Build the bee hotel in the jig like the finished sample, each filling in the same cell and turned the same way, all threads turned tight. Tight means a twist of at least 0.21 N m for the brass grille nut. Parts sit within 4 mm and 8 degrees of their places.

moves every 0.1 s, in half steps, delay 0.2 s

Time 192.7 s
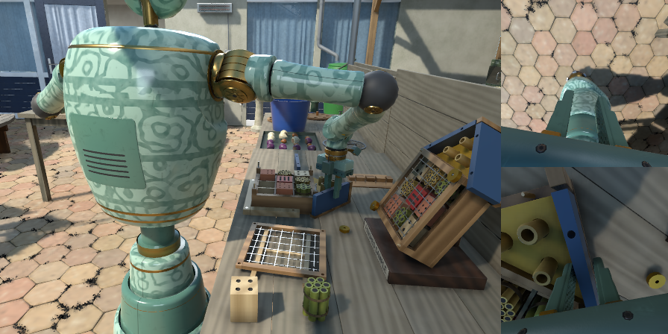C520 R567613504500600500565500424024e569521441 L384589579500600500598500522029e323549544

R500446500
R498428501
R494432523498494501500
R486452559498484501500
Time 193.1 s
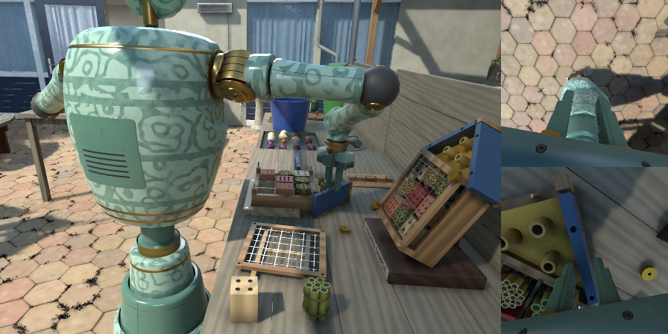C520 R567603504500600500565500424024e569517438 L384589579500600500598500522029e323549544

R482476589500474500500
R479492603500470500500e513542589
R477498604500470500512
R477498604500470500500
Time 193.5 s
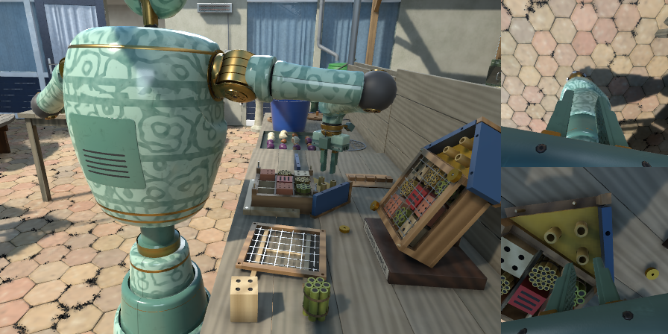C520 R563596521499600499576500435024e571524451 L384589579500600500598500522029e323549544

R476500602500472500500
R477500604502472499500
R476500602502470499500
R476500602502470499500
